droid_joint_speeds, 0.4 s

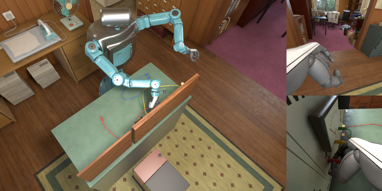R joints 79 -2 -47 51 0 -95 145, 746 -134 101, 68 13 -72, -9 -96 -26, 0, tips 15 36 105, 19 57 109, 6 45 62. L joints 125 58 -125 106 -139 83 -14, 625 441 159, 70 6 -71, 7 -100 -1, 14, tips 17 -26 107, 17 -68 108, 6 -43 75. Torso joints 203. Base. Camera 1053 -645 1294, -35 37 -86, 67 74 4

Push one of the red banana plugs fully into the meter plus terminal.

[0.00, 0.00, 0.00, 0.00, 0.00, 0.00, 0.00, 1.00, 0.000, -0.005, 0.005, -0.001, 0.005, 0.006, 0.000, 0.000, 0.000, 0.00, 0.00, 0.00, 0.00, 0.00, 0.00, 0.00, 0.85, 0.000, 0.000, 0.000, 0.000, 0.000, 0.000, 0.000, 0.000, 0.000, -0.001, 0.000, 0.000, 0.000]
